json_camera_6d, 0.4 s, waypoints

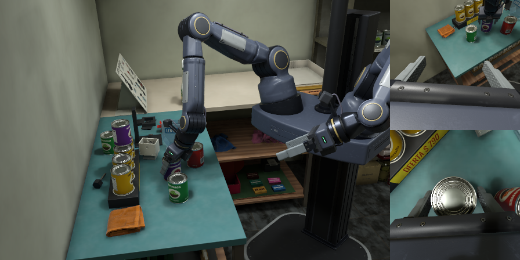R -88 130 1360, -36 68 63, 55 -39 74, 83. L 239 52 963, -81 38 46, 42 -19 89, 110. Base. Camera 766, -4 -90 -44
{"right": {"position": [-0.088, 0.130, 1.360], "rotation": [-0.752, -0.616, 0.236, 0.551, -0.390, 0.738], "gripper": 0.083}, "left": {"position": [0.239, 0.052, 0.963], "rotation": [-0.422, -0.906, 0.002, 0.416, -0.191, 0.889], "gripper": 0.110}, "base": [0.000, 0.000, 0.000]}

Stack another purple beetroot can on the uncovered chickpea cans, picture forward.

{"right": {"position": [-0.089, 0.130, 1.360], "rotation": [-0.752, -0.616, 0.236, 0.550, -0.389, 0.739], "gripper": 0.029}, "left": {"position": [0.239, 0.052, 0.963], "rotation": [-0.422, -0.907, 0.003, 0.416, -0.190, 0.889], "gripper": 0.110}, "base": [0.000, 0.000, 0.000]}
